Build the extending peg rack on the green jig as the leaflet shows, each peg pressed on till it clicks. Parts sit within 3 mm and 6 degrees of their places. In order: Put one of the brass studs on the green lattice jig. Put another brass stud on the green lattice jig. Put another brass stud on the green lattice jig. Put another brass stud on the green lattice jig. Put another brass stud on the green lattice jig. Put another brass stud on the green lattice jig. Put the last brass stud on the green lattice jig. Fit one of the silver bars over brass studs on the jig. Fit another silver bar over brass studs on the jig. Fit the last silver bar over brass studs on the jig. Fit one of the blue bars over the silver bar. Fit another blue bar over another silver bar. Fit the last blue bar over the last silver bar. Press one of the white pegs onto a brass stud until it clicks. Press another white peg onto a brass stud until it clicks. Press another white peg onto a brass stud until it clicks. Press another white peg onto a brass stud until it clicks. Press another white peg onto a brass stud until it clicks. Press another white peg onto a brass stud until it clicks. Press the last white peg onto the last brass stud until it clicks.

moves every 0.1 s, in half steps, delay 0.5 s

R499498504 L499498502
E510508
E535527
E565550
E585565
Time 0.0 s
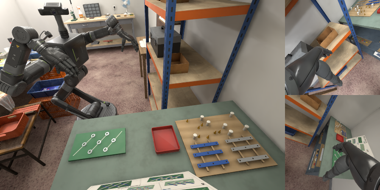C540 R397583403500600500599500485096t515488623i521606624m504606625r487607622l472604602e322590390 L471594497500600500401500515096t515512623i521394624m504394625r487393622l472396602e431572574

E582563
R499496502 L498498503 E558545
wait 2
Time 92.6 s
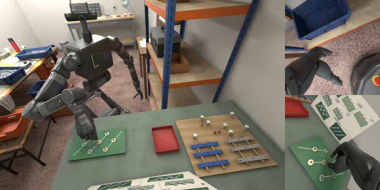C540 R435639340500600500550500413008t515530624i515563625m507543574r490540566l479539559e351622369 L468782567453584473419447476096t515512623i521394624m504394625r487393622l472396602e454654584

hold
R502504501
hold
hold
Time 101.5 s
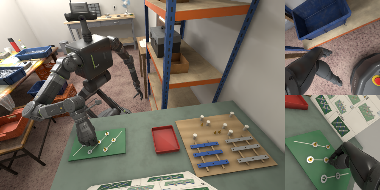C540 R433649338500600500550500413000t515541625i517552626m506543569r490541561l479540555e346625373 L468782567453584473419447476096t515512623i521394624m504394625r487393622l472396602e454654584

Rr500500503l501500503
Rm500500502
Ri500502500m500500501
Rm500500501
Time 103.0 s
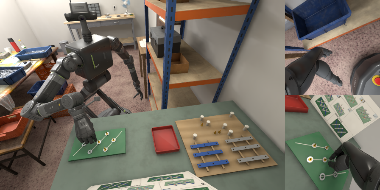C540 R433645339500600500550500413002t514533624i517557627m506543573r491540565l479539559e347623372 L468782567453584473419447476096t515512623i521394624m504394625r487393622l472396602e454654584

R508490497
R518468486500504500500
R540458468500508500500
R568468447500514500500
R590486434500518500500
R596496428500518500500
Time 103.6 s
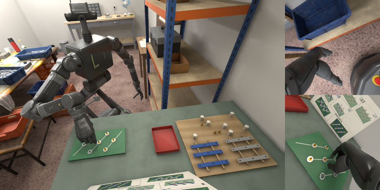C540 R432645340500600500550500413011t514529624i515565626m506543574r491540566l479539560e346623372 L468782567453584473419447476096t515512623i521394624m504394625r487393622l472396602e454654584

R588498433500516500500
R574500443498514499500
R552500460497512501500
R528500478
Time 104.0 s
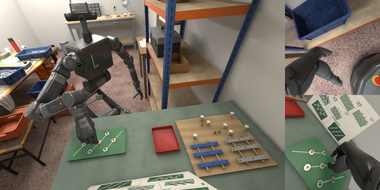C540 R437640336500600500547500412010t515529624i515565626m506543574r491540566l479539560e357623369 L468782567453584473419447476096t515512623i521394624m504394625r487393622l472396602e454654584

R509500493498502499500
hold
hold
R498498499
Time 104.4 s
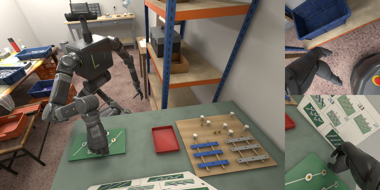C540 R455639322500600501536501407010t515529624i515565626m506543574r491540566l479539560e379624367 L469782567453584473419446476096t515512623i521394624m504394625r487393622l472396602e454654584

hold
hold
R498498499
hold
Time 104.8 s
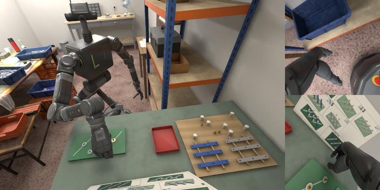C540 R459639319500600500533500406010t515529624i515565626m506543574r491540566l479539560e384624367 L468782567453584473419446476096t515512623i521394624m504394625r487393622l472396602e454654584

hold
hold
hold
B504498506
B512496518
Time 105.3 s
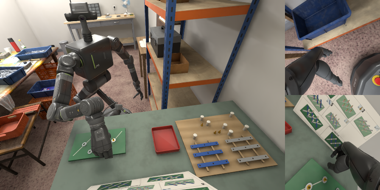C540 R459639319500600500533500406010t515529624i515565626m506543574r491540566l479539560e383624367 L468782567453584473419446476096t515512623i521394624m504394625r487393622l472396602e454654584

B522493533
B532490547
B539487558
B545485567
B550484574
B552484577
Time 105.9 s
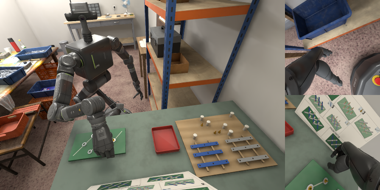C540 R463638319500600500535499406010t515529624i515565626m506543574r491540566l479539560e387624365 L468782567454584471419447474096t515512623i521394624m504394625r487393622l472396602e453654584

B552485577
B550485575
B546486568
B541487561
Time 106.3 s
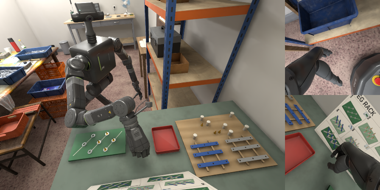C540 R501639320500600500550500413010t515529624i515565626m506543574r491540566l479539560e419624354 L467782566459584465425447462096t515512623i521394624m504394625r487393622l472396602e449654580

B534489551
B525491538
B516494524
hold
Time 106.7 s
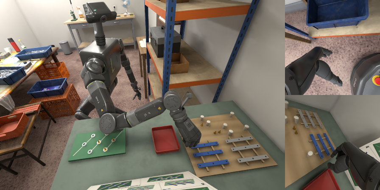C540 R547639329500600500565500424010t515529624i515565626m506543574r491540566l479539560e465624347 L465782564466584457434447448096t515512623i521394624m504394625r487393622l472396602e444654574

hold
hold
hold
hold
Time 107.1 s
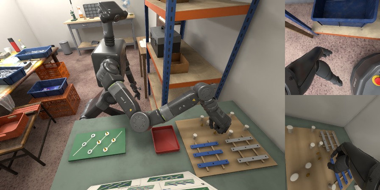C540 R584639345500600500577500436010t515529624i515565626m506543574r491540566l479539560e497624348 L464782562474584452443446437096t515512623i521394624m504394625r487393622l472396602e442654569

hold
hold
hold
R502520509
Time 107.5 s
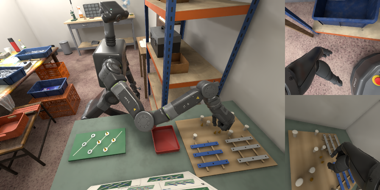C540 R589638348500600500579500438010t515529624i515565626m506543574r491540566l479539560e500624348 L464782562475584451445447436096t515512623i521394624m504394625r487393622l472396602e442654568

R505542514
R505556514
R504550505
R500542503
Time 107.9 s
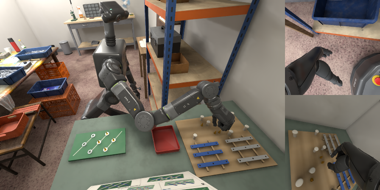C540 R589639348500600500579500438010t515529624i515565626m506543574r491540566l479539560e500624348 L464782562475584451445446436096t515512623i521394624m504394625r487393622l472396602e442654568

R500530500
R500514500
hold
hold
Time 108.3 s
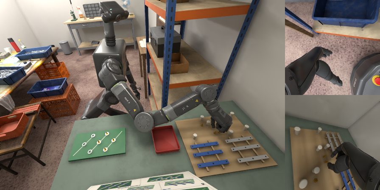C540 R590646350500600500579500438010t515529624i515565626m506543574r491540566l479539560e499626349 L464782562475584451445446436096t515512623i521394624m504394625r487393622l472396602e442654568

hold
hold
R501500502
hold
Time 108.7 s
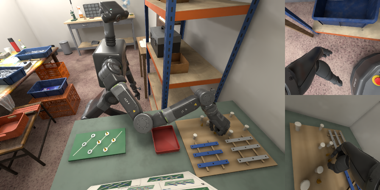C540 R590651350500600500579500438010t515529624i515565626m506543574r491540566l479539560e498629349 L464782562475584451445446436096t515512623i521394624m504394625r487393622l472396602e442654568

hold
hold
R498498501
R497498500
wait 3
Rt500502500i501496500
Rt500504500i501494500
hold
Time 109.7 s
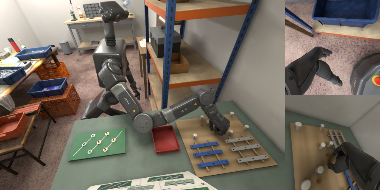C540 R590651350500600500579500438010t515529624i515565626m506543574r491540566l479539560e498629349 L464782562475584451445446436096t515512623i521394624m504394625r487393622l472396602e442654568

Rt500504500i501494500
Rt500504500i501495500
Ri501494499
Rt500504500i500494499
Rt500504500
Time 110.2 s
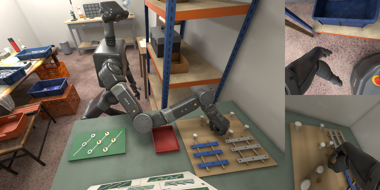C540 R590651350500600500579500438006t515532624i516561626m506543574r491540566l479539560e497629349 L464782562475584451445446436096t515512623i521394624m504394625r487393622l472396602e442654568

Rt500501500i500499500
Rm500500499r500501499l500500499
Ri500499499
R500494500t500502499i500498499m500500498r500500498
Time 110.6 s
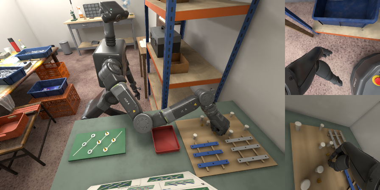C540 R590651350500600500579500438000t515536624i517555626m506543574r491540566l479539560e497629349 L464782562475584451445446436096t515512623i521394624m504394625r487393622l472396602e442654568

R500488500i500497499l500500499
R500480500
R500472500
R497460500500498500500
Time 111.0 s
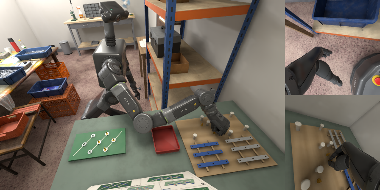C540 R590651350500600500579500438000t515536625i517554626m506543574r491540566l479539560e497629349 L464782562475584451445446436096t515512623i521394624m504394625r487393622l472396602e442654568

R490450503500496500500i500498500
R465452506500488500500
R435460510500480500500
R411476511500474500500
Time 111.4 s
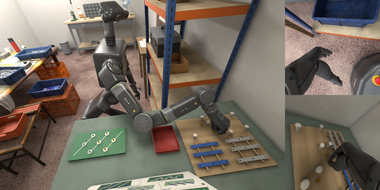C540 R590649350500600500579500438000t515536624i516553625m506543572r491540564l479539558e498628349 L464782562475584451445446436096t515512623i521394624m504394625r487393622l472396602e442654568

R401488513500472500500e407488441
R405498515501474502500
R413500514501476502500
R429502512501480502500
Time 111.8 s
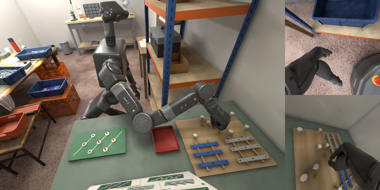C540 R586641351500600500582500442000t515537624i516553626m506543572r491540564l479539558e498626347 L464782562475584451445446436096t515512623i521394624m504394625r487393622l472396602e442654568

R445500510501484502500
R468500506501490502500
hold
hold
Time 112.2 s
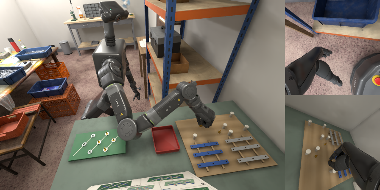C540 R568639353501600499590499457000t515536624i516553626m506543572r491540564l479539558e482624337 L464782562475584451445447436096t515512623i521394624m504394625r487393622l472396602e442654568

hold
hold
hold
B498500497
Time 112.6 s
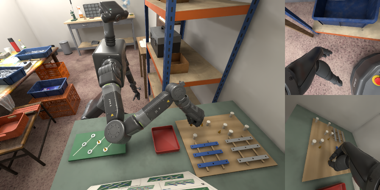C540 R559639354501600500594499466000t515536624i516553626m506543572r491540564l479539558e470621332 L464782562475584451445447436096t515512623i521394624m504394625r487393622l472396602e442654568

B491501487
B481503473
B470505459
B461506447
B454507436
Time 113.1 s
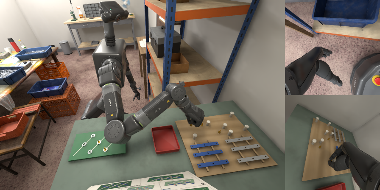C540 R559639354500600500594500466000t515536624i516553626m506543572r491540564l479539558e470620331 L464782562475584451445447436096t515512623i521394624m504394625r487393622l472396602e442654568

B450508429
B447510424
R502498504 B445510422
B445510423
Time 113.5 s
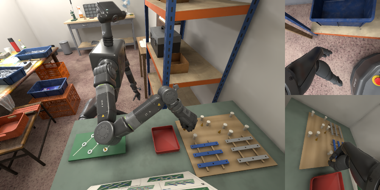C540 R545639347500600500591500459000t515537624i516553626m506543572r491540564l479539558e454620331 L464782561472584453441446440096t515512623i521394624m504394625r487393622l472396602e443654569

B449509428
B455508436
B462506446
B470505458
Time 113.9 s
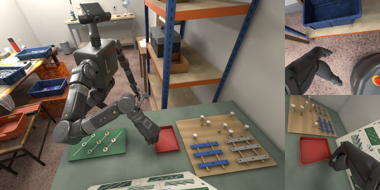C540 R499639332500600500582500442000t515537624i516553626m506543572r491540564l479539558e407620334 L463782558463584460430447453096t515512623i521394624m504394625r487393622l472396602e444654570

B479503470
B489502485
hold
hold
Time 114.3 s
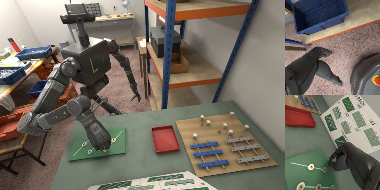C540 R449638328501600500567499426000t515536624i516553626m506543572r491540564l479539558e360620348 L461782556456584468421447469096t515512623i521394624m504394625r487393622l472396602e445654571

hold
hold
hold
hold
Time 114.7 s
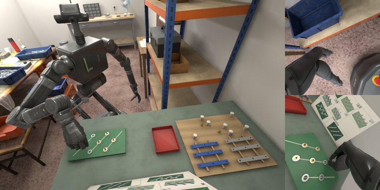C540 R427638329501600500560499420000t515536624i516553626m506543572r491540564l479539558e340621358 L460782555453584473419447476096t515512623i521394624m504394625r487393622l472396602e446654571

hold
R503518493
R502534488
R502544490
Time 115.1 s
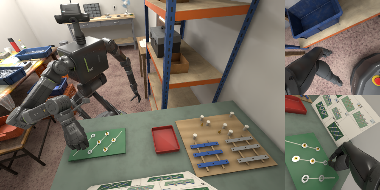C540 R428639329500600500560500420000t515536624i516553626m506543572r491540564l479539558e341620358 L461782555453584473419446476096t515512623i521394624m504394625r487393622l472396602e446654572

R502538494
R503530499
R502522501
R502512501
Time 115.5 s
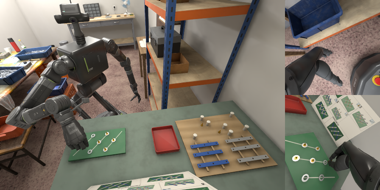C540 R428639329500600500560499420000t515536624i516553626m506543572r491540564l479539558e340621358 L460782555453584473419447476096t515512623i521394624m504394625r487393622l472396602e446654572

hold
R503500499
hold
hold
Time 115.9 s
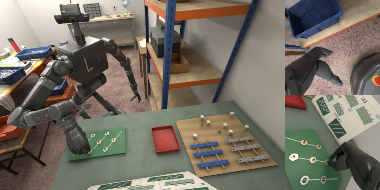C540 R428647327500600500560500420000t515536624i516553626m506543572r491540564l479539558e339623359 L460782555453584473419447476096t515512623i521394624m504394625r487393622l472396602e446654572

hold
R500500500
R499502502
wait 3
R503500499
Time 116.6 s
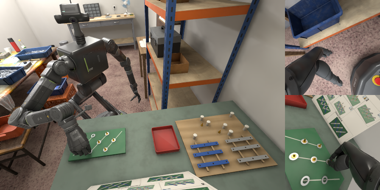C540 R428649327500600500560500420000t515536624i516553626m506543572r491540564l479539558e339624360 L460782555453584473419447476096t515512623i521394624m504394625r487393622l472396602e446654572

R503502499
R503504499
R503504499
R503506499
R502506501
hold
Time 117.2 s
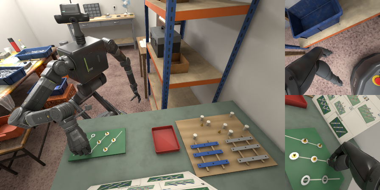C540 R428649328500600500560500420000t515537624i516553626m506543572r491540564l479539558e339624360 L460782555453584473419447476096t515512623i521394624m504394625r487393622l472396602e446654572

hold
hold
hold
hold
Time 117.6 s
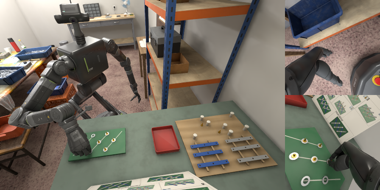C540 R428650327500600500560500420000t515537624i516553626m506543572r491540564l479539558e339624360 L460782555453584473419447476096t515512623i521394624m504394625r487393622l472396602e446654572

hold
R503502499
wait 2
R501500498
hold
Rt500501500
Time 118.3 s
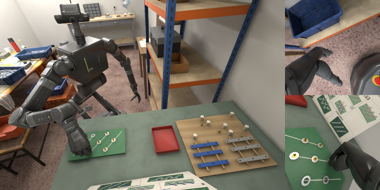C540 R428650328500600500560500420000t515537624i516553626m506543572r491540564l479539558e339625360 L460782555453584473419447476096t515512623i521394624m504394625r487393622l472396602e446654572

Ri500499500
Rt500499500i500501500
Rt500498500
Rt500493500i499511500m500500501r500500501
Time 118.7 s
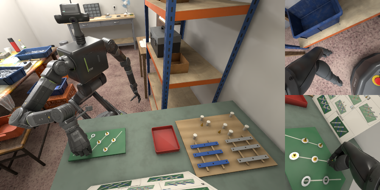C540 R428651328500600500560500420000t515537624i516553626m506543572r491540564l479539558e339625360 L460782555453584473419447476096t515512623i521394624m504394625r487393622l472396602e446654572

Rt500491500i498514500l500500501
Rt500493500i499511499
Rt500498500m500500501
R502496501t500501500r500500501
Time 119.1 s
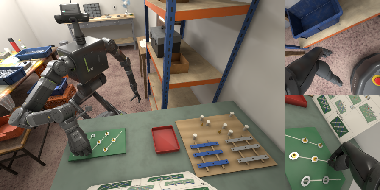C540 R428651327500600500560500420000t515537624i516552626m506543572r491540564l479539558e339625360 L460782555453584473419447476096t515512623i521394624m504394625r487393622l472396602e446654572

R502476501
R502456501
R501440498
R503442499
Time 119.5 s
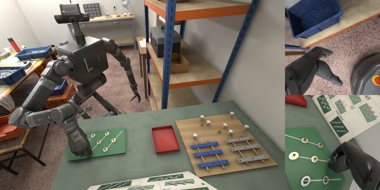C540 R428651327500600500560500420009t515529624i515562625m506543573r491540565l478539559e339625360 L460782555453584473419447476096t515512623i521394624m504394625r487393622l472396602e446654572

R503460499
R502482501
R500496500
hold
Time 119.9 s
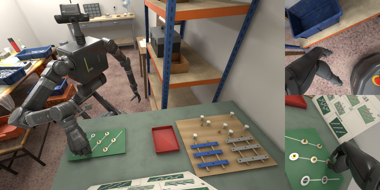C540 R428647327500600500560499420009t515529624i516564625m506543574r491540566l478539559e339623360 L460782555453584473419447476096t515512623i521394624m504394625r487393622l472396602e446654572

hold
R529500498500504500500
R559500497500510500500
R593500497500516500500
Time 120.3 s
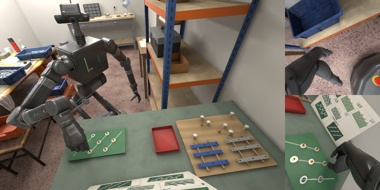C540 R428639327500600500560499420009t515529624i516564625m506543574r491540566l478539559e341621358 L460782555453584473419447476096t515512623i521394624m504394625r487393622l472396602e446654572

R608500497500520500500
R618498498500520500500
R623498498500520500500
R625498499498522499500
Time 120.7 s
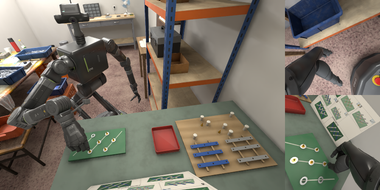C540 R430639327500600500559500419009t515529624i516564625m506543574r491540566l478539559e342621357 L460782555453584473419447476096t515512623i521394624m504394625r487393622l472396602e446654572

R623498498498522499500
R623498498498522499500
R619498496498522499500
R614500499498520499500
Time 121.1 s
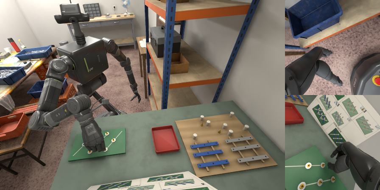C540 R451639327500600501549500413009t515530624i516564625m506543574r491540566l478539559e366627356 L461782555453584473419447476096t515512623i521394624m504394625r487393622l472396602e446654572

R604500497498518499500
R589502498500516500500
R568500496500514500500
R537500497
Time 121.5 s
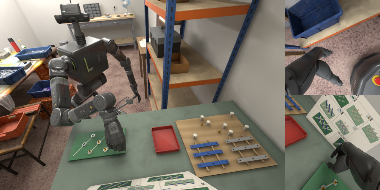C540 R474639326500600500536500407009t515530624i516564625m506543574r491540566l478539559e392625360 L461782555453584473419446476096t515512623i521394624m504394625r487393622l472396602e446654572

R514500497
R499502497499500497500
hold
hold
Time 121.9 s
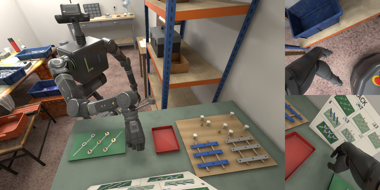C540 R493639326499600500525501403009t515530624i516564625m506543574r491540566l478539559e413617368 L461783555453584473419446476096t515512623i521394624m504394625r487393622l472396602e446654572

hold
hold
hold
R496498499
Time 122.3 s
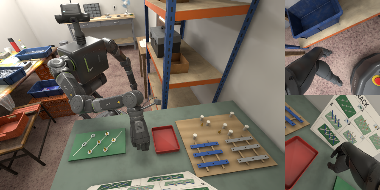C540 R497639326500600500523500403009t515530624i516564625m506543574r491540566l478539559e419614371 L461782555453584473419446476096t515512623i521394624m504394625r487393622l472396602e446654572

hold
R496498499
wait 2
B502499504
B508497515
B518494531
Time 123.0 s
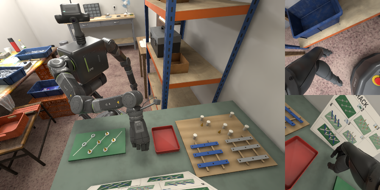C540 R497639326500600500523500403009t515530624i516564625m506543574r491540566l478539559e418614371 L461782555453584473419446476096t515512623i521394624m504394625r487393622l472396602e446654572

B527491547
B534489559
B539488568
B541487572
B540488571
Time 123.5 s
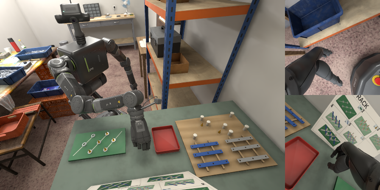C540 R499638327500600500524500403009t515530624i516564625m506543574r491540566l478539559e420614370 L460782555453584472419447475096t515512623i521394624m504394625r487393622l472396602e445654572

R497498501 B536489565
B531490556
B523492542
B515495527
